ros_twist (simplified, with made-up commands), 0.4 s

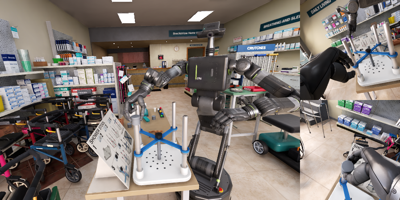R 738 -51 322, 28 34 -90, 79 -61 2, 27, tips 16 24 124, 25 68 125, 6 66 125, -10 43 56, -22 42 51. L 457 202 249, 27 -54 -80, -71 45 -54, 13, tips 15 -33 124, 21 -60 125, 4 -60 125, -12 -61 121, -28 -63 110. Base. Camera 1100 361 552, -72 -64 -26, -66 75 -4

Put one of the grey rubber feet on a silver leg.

right_twist: {linear: {x: 0.003, y: 0.001, z: 0.035}, angular: {x: 0.00, y: 0.00, z: 0.00}}
right_gripper: {position: 0.023}
right_thumb: {thumb_x: -0.012, thumb_y: -0.102, thumb_z: 0.044}
right_index: {index_x: 0.010, index_y: 0.052, index_z: 0.018}
right_middle: {middle_x: 0.002, middle_y: 0.052, middle_z: 0.022}
right_ring: {ring_x: 0.000, ring_y: 0.000, ring_z: 0.000}
right_little: {little_x: 0.000, little_y: 0.000, little_z: 0.000}
left_twist: {linear: {x: 0.003, y: 0.000, z: -0.002}, angular: {x: 0.00, y: 0.00, z: 0.00}}
left_gripper: {position: 0.013}
left_thumb: {thumb_x: 0.000, thumb_y: 0.000, thumb_z: 0.000}
left_index: {index_x: 0.000, index_y: 0.000, index_z: 0.000}
left_middle: {middle_x: 0.000, middle_y: 0.000, middle_z: 0.000}
left_ring: {ring_x: 0.000, ring_y: 0.000, ring_z: 0.000}
left_little: {little_x: 0.000, little_y: 0.000, little_z: 0.000}
cmd_vel: {linear: {x: 0.000, y: 0.000}, angular: {z: 0.000}}
